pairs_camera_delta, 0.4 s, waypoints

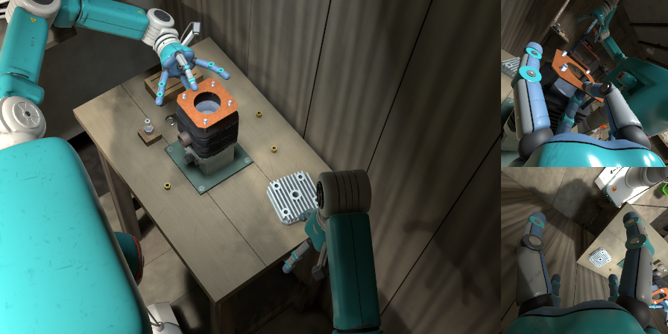R 129 146 1172, -4 50 86, -45 -78 43, 126, tips 0 -73 123, 72 0 123, 0 72 123, -72 0 123. L -122 -170 1456, 46 72 -52, -3 -57 -82, 0, tips 0 4 122, 76 0 121, 0 -4 122, -83 0 119. Base. Camera 1399, 4 -50 -86

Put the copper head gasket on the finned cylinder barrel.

R: position x=+0 y=+0 z=+0 middle middle_x=+0 middle_y=+0 middle_z=+0 | L: position x=-1 y=+4 z=+6 rotation rx=+5.2 ry=-3.0 rz=+1.5 thumb thumb_x=+0 thumb_y=+1 thumb_z=+0 index index_x=+1 index_y=+0 index_z=+0 middle middle_x=+0 middle_y=+0 middle_z=+1 ring ring_x=+0 ring_y=+0 ring_z=+0
